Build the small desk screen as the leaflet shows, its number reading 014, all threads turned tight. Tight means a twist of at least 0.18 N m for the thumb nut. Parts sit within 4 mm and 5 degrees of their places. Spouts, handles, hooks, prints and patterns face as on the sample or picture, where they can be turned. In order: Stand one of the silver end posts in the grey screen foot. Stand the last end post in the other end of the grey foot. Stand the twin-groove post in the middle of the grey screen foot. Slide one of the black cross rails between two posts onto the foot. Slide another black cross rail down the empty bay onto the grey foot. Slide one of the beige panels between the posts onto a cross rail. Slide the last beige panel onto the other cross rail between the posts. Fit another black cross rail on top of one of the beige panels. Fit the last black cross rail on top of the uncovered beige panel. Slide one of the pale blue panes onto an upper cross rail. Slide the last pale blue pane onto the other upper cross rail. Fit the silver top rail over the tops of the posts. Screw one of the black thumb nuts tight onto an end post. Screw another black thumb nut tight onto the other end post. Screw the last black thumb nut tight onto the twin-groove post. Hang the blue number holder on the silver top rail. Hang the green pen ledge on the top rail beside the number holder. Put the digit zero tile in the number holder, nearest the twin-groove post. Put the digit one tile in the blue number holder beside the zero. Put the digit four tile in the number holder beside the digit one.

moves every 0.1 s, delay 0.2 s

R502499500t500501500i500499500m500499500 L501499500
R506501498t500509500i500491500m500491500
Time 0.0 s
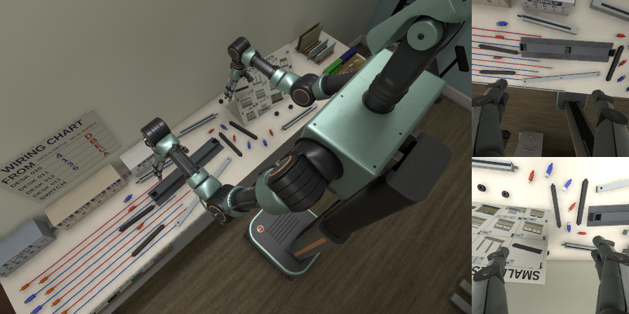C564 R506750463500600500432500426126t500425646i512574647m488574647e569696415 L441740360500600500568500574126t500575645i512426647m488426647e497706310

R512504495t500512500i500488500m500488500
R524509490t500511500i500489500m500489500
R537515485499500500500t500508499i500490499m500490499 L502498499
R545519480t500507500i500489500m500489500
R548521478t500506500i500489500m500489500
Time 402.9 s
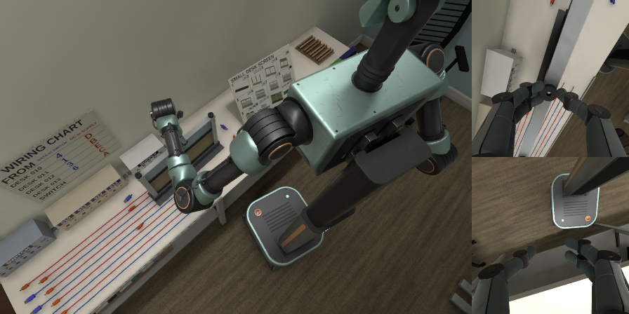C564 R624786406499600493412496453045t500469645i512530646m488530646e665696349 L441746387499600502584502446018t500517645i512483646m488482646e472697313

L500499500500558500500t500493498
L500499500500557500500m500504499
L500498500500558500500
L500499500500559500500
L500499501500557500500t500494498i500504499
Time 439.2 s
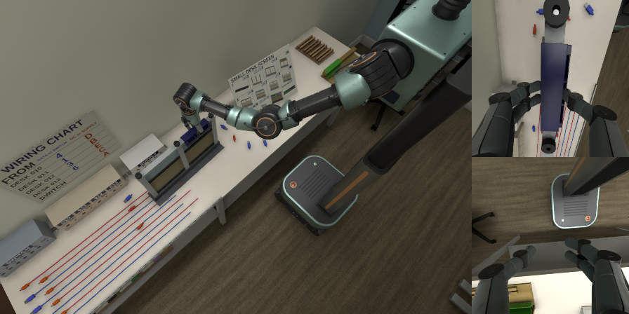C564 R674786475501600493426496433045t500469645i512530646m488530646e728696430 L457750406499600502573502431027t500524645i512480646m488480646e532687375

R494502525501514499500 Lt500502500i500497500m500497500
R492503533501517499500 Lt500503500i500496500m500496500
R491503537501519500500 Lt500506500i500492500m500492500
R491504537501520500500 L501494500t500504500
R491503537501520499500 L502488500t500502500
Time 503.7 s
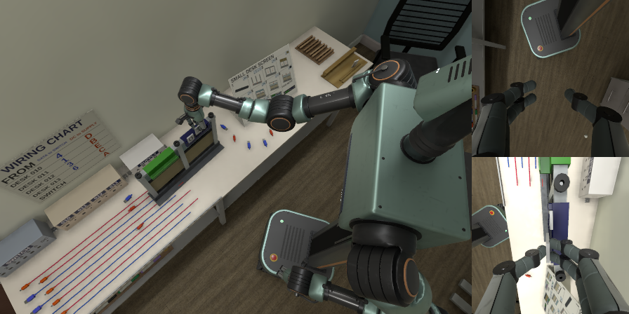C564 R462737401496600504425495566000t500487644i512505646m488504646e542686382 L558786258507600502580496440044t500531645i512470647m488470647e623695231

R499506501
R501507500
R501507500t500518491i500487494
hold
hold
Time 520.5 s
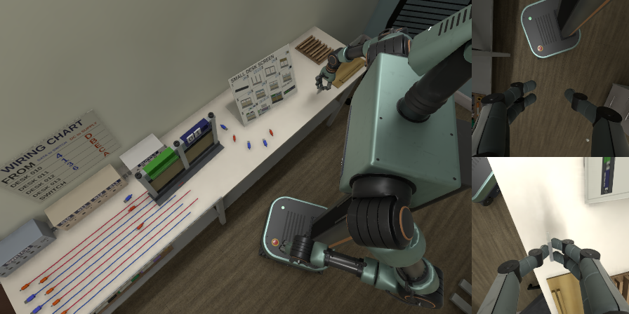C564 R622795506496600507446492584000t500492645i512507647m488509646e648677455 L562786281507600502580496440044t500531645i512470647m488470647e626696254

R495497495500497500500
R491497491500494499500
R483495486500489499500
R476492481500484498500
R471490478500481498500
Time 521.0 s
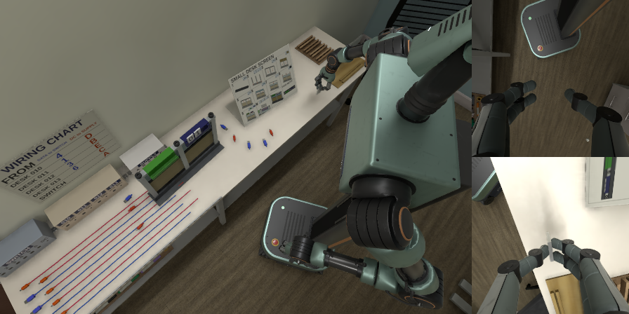C564 R620795504496600507443492582000t500492645i512507647m488509646e648676455 L562786281507600502580496440044t500531645i512470647m488470647e626696254

R469488477500481498500
R469487477500480499500
R469487478500480499500
R469488477499480498500
R469489477499480498500
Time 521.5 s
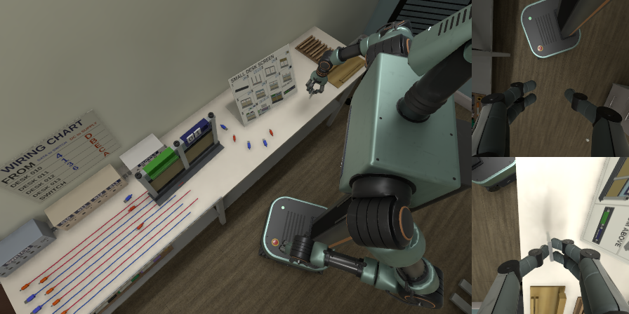C564 R606790493497600506419494559000t500492645i512507647m488509646e649671457 L562786281507600502580496440044t500531645i512470647m488470647e626696254

R469489477499480499500
R469489476500480499500
R469489477500480499500
R469488477500480499500
R470488478499481498500
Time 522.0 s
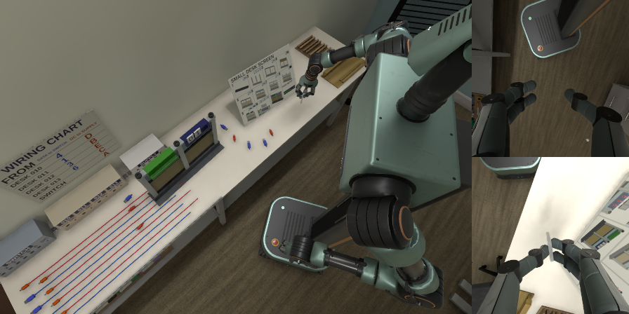C564 R590784481498600504403497526000t500492645i512507647m488509646e647674457 L562786281507600502580496440044t500531645i512470647m488470647e626696254

R469488478499480498500
R468488478499480499500
R469488478500480499500
R469488478500480499500
R469488479499480499500
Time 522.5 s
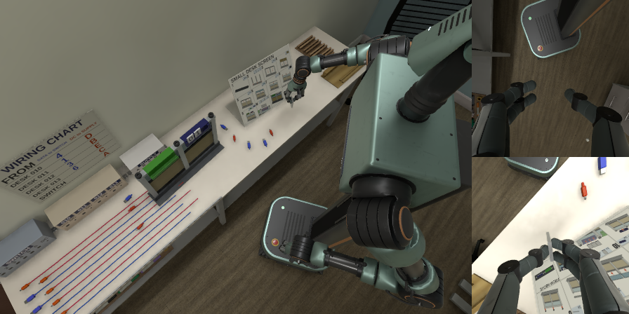C564 R574778469499600503401499489000t500492645i512507647m488509646e643684452 L562786281507600502580496440044t500531645i512470647m488470647e626696254

R469488478499481499500
R469488478499480499500
R469488477499480499500
R470489478500480499500
R469489477500480499500
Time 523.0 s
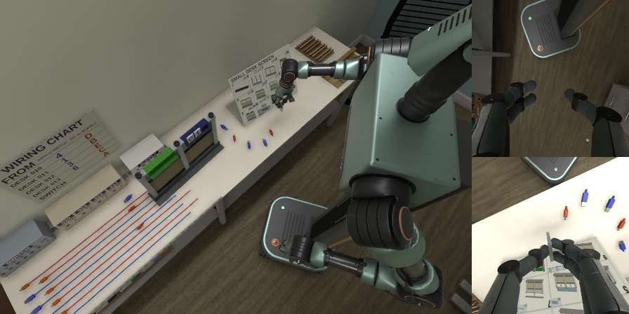C564 R558772458500600501411501454000t500492645i512507647m488509646e634699442 L562786281507600502580496440044t500531645i512470647m488470647e626696254

R472489479499482499500
R482492486499488500500
R494497495
hold
R501500500
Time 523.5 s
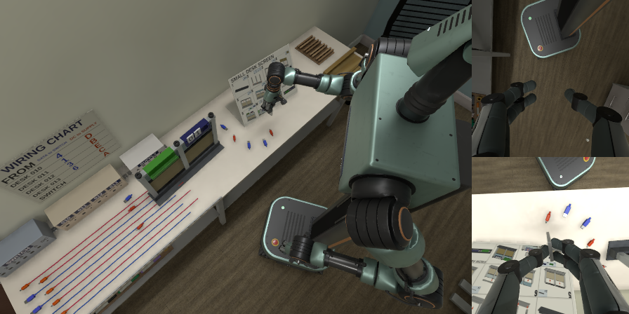C564 R543767448501600501430501429000t500492645i512507647m488509646e620710431 L562786281507600502580496440044t500531645i512470647m488470647e626696254

R499499498500499500500
R487494491500492500500
R475489484499484499500
R468486481499481499500
R467485481499480499500
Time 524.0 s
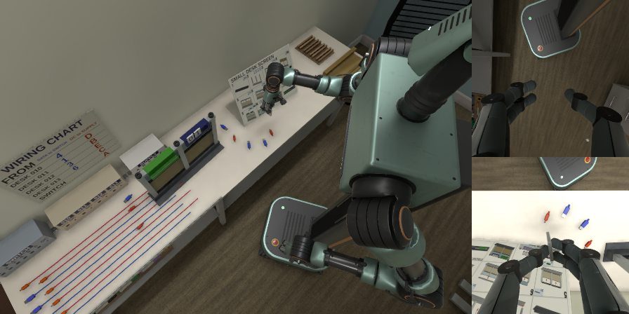C564 R543767447501600501432501427000t500492645i512507647m488509646e618711429 L562786281507600502580496440044t500531645i512470647m488470647e626696254

R468484482499480500500t500519490i500482491
R468483482499480500500
R469484482499480500500
R469484482499480500500
R468484482499480500500
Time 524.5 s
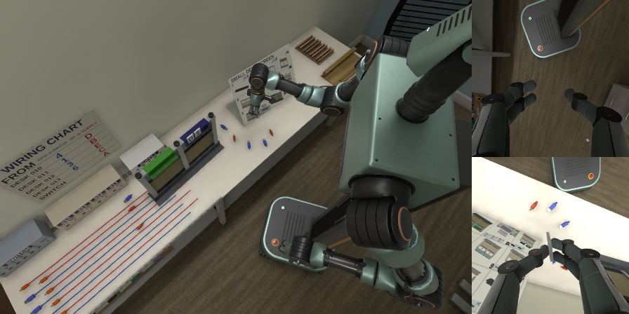C564 R524759436502600499464500407000t500491645i512507647m488509646e599715417 L562786281507600502580496440044t500531645i512470647m488470647e626696254

R468484482499480500500
R468484482499480500500
R469484482499480500500
R469484483499480500500
R469484482499480500500
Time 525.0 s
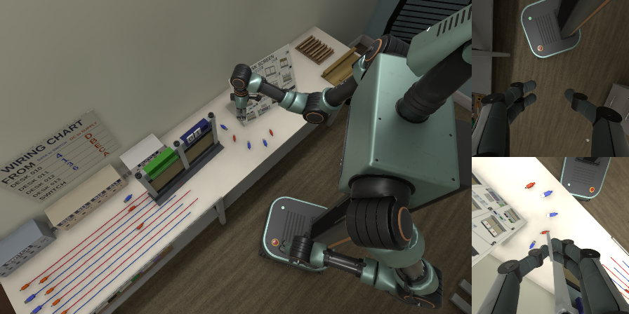C564 R509752428503600498496498400000t500491645i512507647m488509646e580712407 L562786281507600502580496440044t500531645i512470647m488470647e626696254

R469484482498480500500
R469484482498480501500
R469483483498480501500
R470484483499480501500
R468483483499480501500
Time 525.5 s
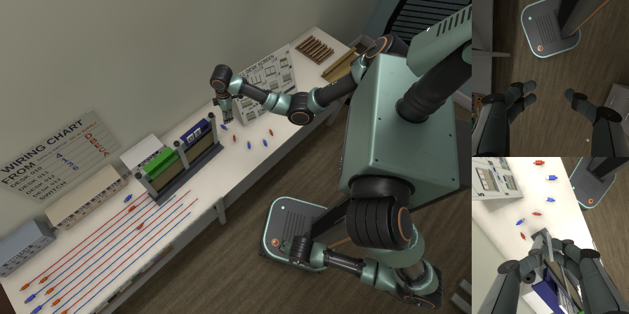C564 R491743417505600497536495407000t500491645i512507647m488509646e563703400 L562786281507600502580496440044t500531645i512470647m488470647e626696254

R470485483498481501500
R472487485498483500500
R476490488499485501500
R483496493499490501500
R491503499499495501500
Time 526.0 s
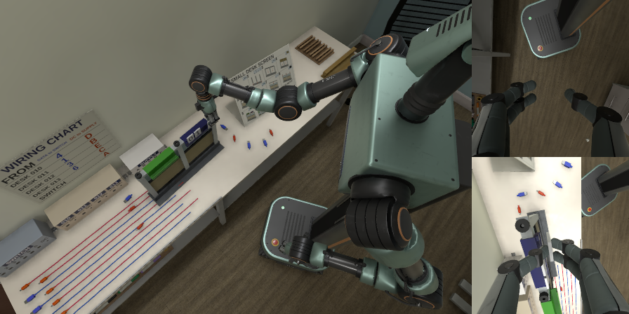C564 R474736408506600495566493425000t500491645i512507647m488509646e548690398 L562786281507600502580496440044t500531645i512470647m488470647e626695254

R496504502
R500502502
hold
R501499500500500500500
R501499500
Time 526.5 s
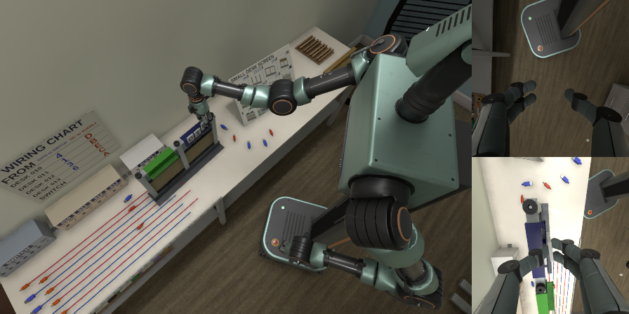C564 R469736407506600495573492432000t500491645i512507647m488509646e544685398 L562786281507600502580496440044t500531645i512470647m488470647e626695254

R501499500
hold
hold
R502499501
R503499502
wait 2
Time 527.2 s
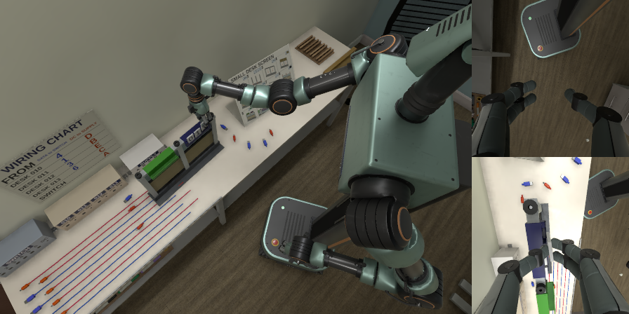C564 R469736407506600495573492432000t500491645i512507647m488509646e544685398 L562786281507600502580496440044t500531645i512470647m488470647e626695254

R502499500
hold
hold
hold
hold
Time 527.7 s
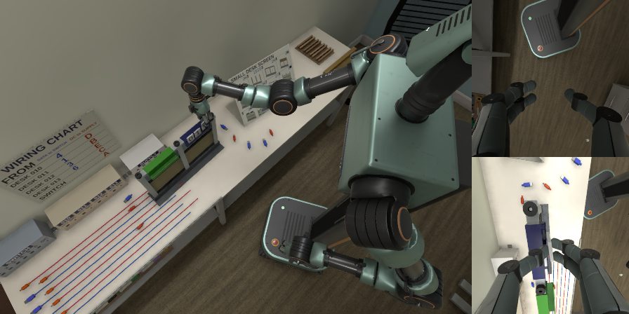C564 R469736407506600495573492432000t500491645i512507647m488509646e544685398 L562786281507600502580496440044t500531645i512470647m488470647e626695254

hold
R501499500500501500500
R501499500500502500500
R502500500500504500500
R503500501500505500500
R503500501500504500500
R502500501500503500500
hold
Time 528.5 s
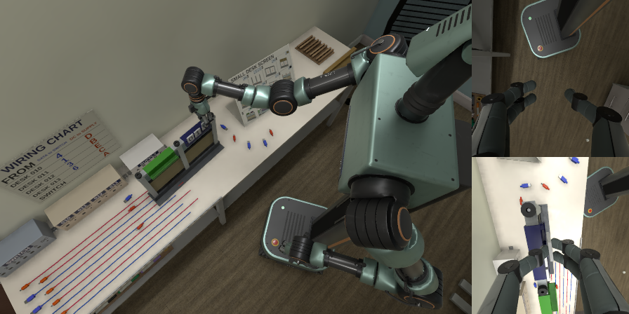C564 R469737407506600495570492429000t500491645i512507647m488509646e545686399 L562786281507600502580496440044t500531645i512470647m488470647e626695254

hold
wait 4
R500499502
R498500503
R497500504
R498500504
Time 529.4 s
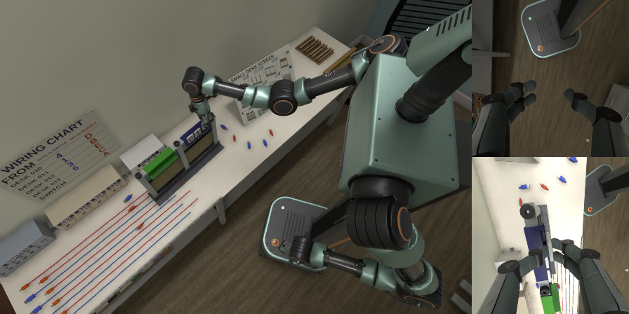C564 R470737408506600495568492427000t500491645i512507647m488509646e545686399 L562786281507600502580496440044t500531645i512470647m488470647e626695254

R499503503
R500506502
R500507502
R500506501
R501504500
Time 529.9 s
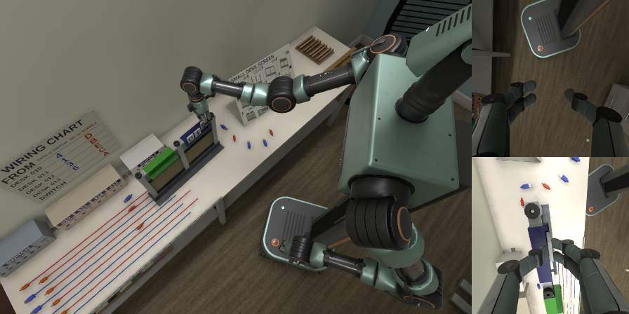C564 R468739409506600495568492427000t500491645i512507647m488509646e543684400 L562786281507600502580496440044t500531645i512470647m488470647e626695254

hold
hold
hold
R501500500
R501503501
R501506501
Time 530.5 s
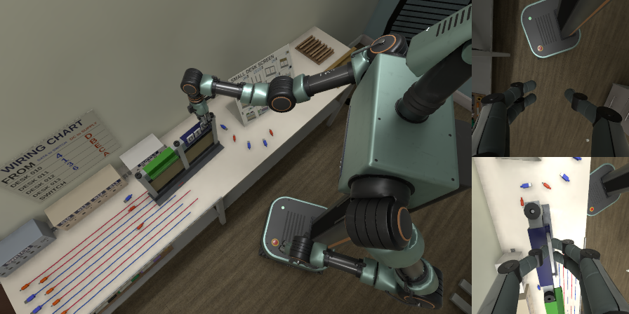C564 R468741409506600495568492427000t500491645i512507647m488509646e543684401 L562786281507600502580496440044t500531645i512470647m488470647e626695254

R501508501499500500500
R501508500
R502506500
R501503500
hold
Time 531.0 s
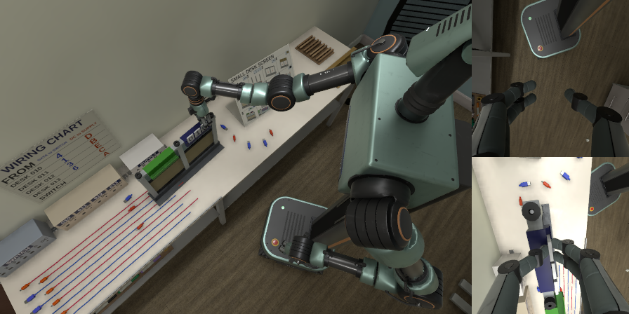C564 R468745410506600494568491427000t500491645i512507647m488509646e543683401 L562786281507600502580496440044t500531645i512470647m488470647e626695254

R501499500
Rt500518491m500483492
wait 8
Rt500512495i500489495m500490496
R502498500t500502499i500498499m500498499
Rt500499500i500501500m500501500
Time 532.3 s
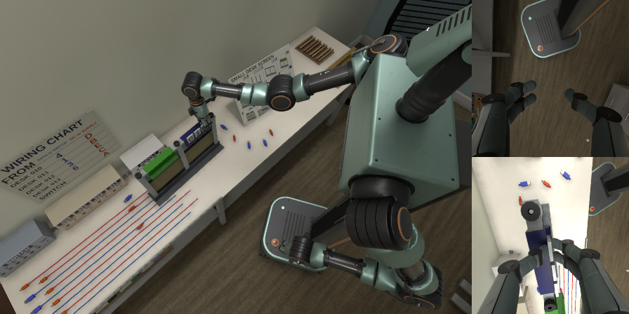C564 R468746409506600494568491427000t500491645i512507646m488509646e543683401 L562786281507600502580496440044t500531645i512470647m488470647e626695254

Rt500498500i500502500m500503500
R501498500t500497500i500503500m500503500
R501497500t500501500i500499500m500499500
R501491500t500494500i500507500m500506500
R501484500t500486500i500515500m500514500
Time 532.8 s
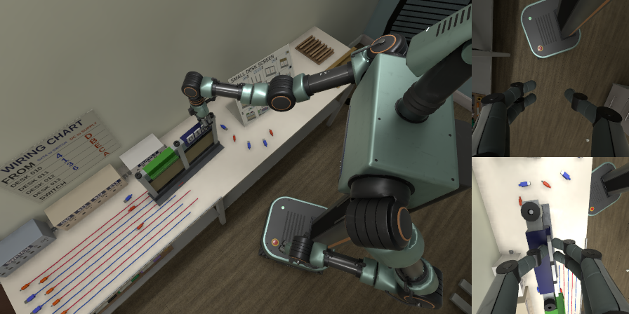C564 R468745409506600494568491427006t500488646i512510647m488512646e543683401 L562786281507600502580496440044t500531645i512470647m488470647e626695254

R501471500t500478500i500522500m500522500
R502461500i500518500m500517500
R501456500
R502460500
R501471501m500501500
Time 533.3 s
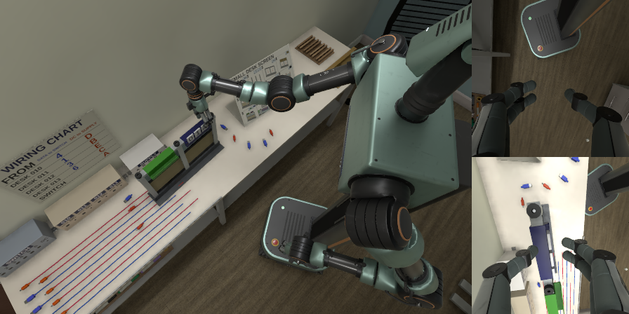C564 R468734409506600494568492427043t500469646i512528647m488530647e543683401 L562786281507600502580496440044t500531645i512470647m488470647e626695254

R502486501
R501495500
hold
R501499500
hold
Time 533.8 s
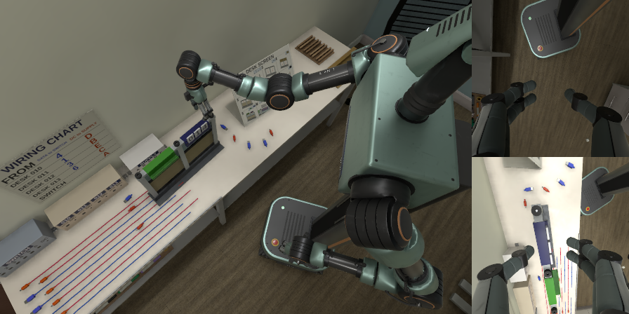C564 R468722410506600494568492427050t500466646i512533647m488533647e541680401 L562786281507600502580496440044t500531645i512470647m488470647e626695254

hold
hold
hold
hold
hold
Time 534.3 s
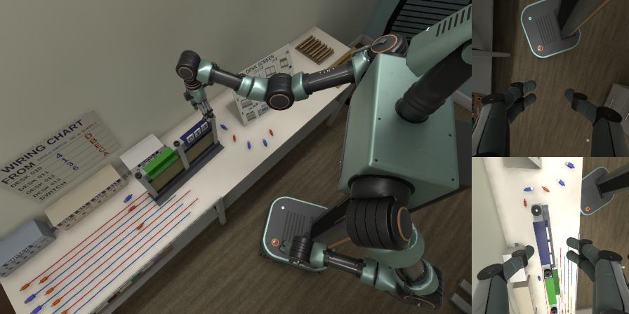C564 R468722409506600494568491427050t500466646i512533647m488533647e541680401 L562786281507600502580496440044t500531645i512470647m488470647e626695254

hold
hold
hold
hold
hold
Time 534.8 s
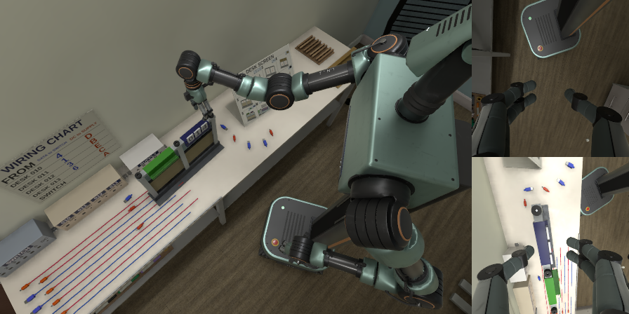C564 R468722409506600494568491427050t500466646i512533647m488533647e541680401 L562786281507600502580496440044t500531645i512470647m488470647e626695254

done
